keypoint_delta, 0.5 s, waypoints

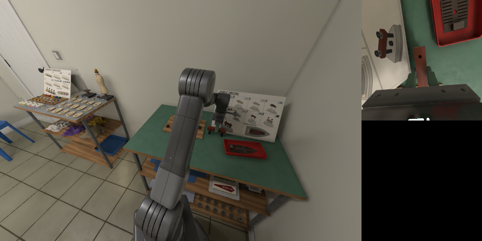R 249 546 636, 0 100 -1, -28 -1 -96, 25. Camera 603, 0 60 80, 100 0 0

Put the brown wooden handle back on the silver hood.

R490405507493499477508500525
